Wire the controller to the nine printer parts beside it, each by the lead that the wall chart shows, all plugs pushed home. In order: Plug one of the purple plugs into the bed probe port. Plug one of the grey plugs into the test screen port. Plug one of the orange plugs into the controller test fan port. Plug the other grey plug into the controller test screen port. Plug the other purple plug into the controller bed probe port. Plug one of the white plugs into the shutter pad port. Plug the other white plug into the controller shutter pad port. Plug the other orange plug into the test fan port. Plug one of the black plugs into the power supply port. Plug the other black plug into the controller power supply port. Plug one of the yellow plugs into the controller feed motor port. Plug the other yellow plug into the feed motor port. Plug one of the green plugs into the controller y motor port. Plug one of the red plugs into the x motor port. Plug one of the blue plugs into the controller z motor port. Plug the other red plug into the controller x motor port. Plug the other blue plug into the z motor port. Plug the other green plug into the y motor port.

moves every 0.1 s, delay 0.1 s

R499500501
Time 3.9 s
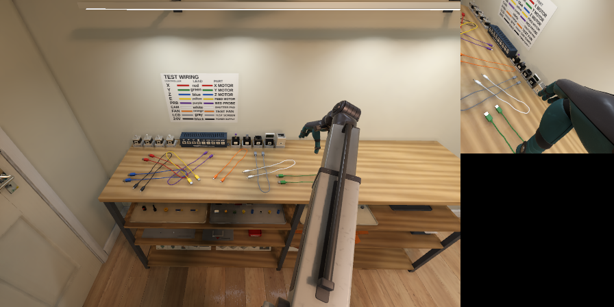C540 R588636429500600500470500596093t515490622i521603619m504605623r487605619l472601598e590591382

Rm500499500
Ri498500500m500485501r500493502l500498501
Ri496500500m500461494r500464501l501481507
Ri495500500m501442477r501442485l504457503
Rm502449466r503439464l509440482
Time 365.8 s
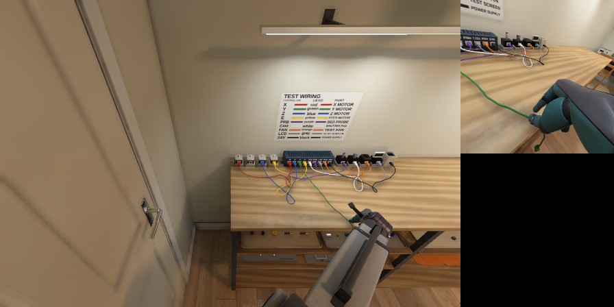C539 R637703381481593532586500551000t516541623i516560622m506537587r491532578l481532571e607651332

Ri499504501
Ri500499500
Ri501496499
Ri501495499
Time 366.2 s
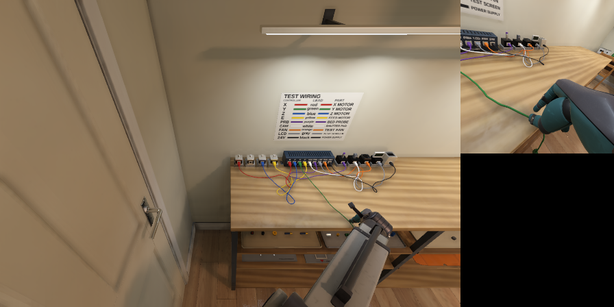C539 R637703381481593532586500551000t516541623i516562622m506537587r491532578l481532571e607651332

hold
Ri499505501
Rt499501499i499502500
Ri500498499
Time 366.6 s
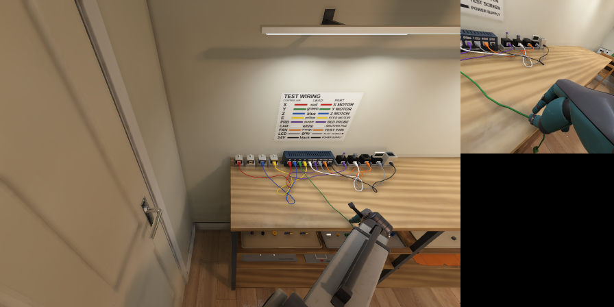C539 R637703381481593532586500551000t516541623i517558622m506537587r491532578l481532571e607651332

Ri500498499
Rt499501499i499505501
Rt499500500i499508502
hold
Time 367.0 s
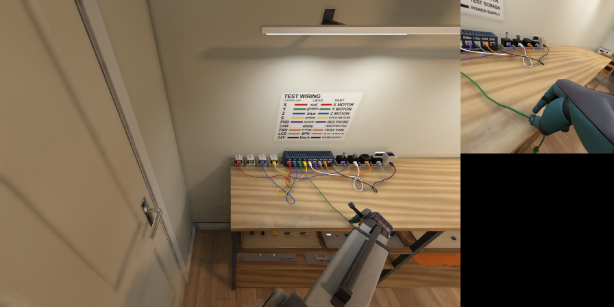C539 R637703381481593532586500551000t516541622i516559621m506537587r491532578l481532571e607651332

Rt499500500i500501500
Ri500496499
Ri500497500
Ri500501500
hold
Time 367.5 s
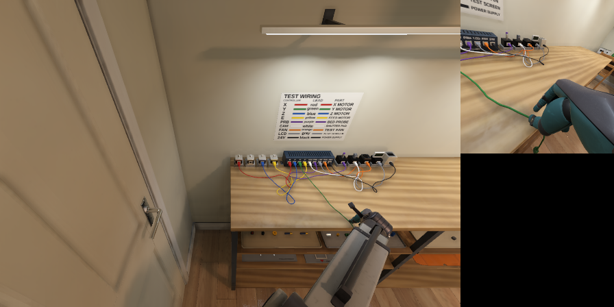C539 R637703381481593532586500551000t516540622i516562622m506537587r491532578l481532571e607651332

Ri500499500
Ri500496499
Ri500495499
Ri500497499
Ri499503501
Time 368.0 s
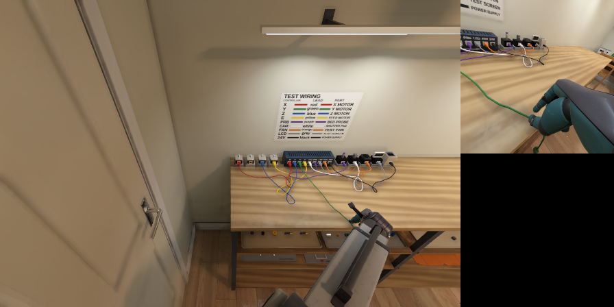C539 R637703381481593532586500551000t516539622i516560622m506537587r491532578l481532571e607651332

hold
hold
Ri500499500
Ri501496499
Ri501495499
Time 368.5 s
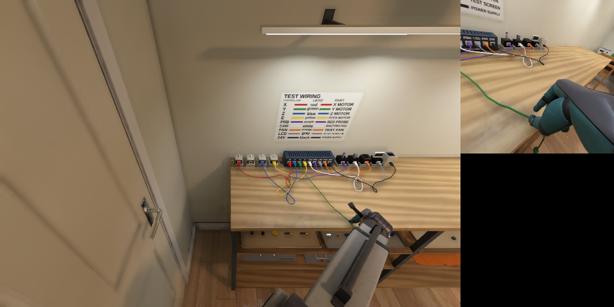C539 R637703381481593532586500551000t516539622i516562622m506537587r491532578l481532571e607651332

hold
Ri499504501
hold
Ri499503501
Ri500497499
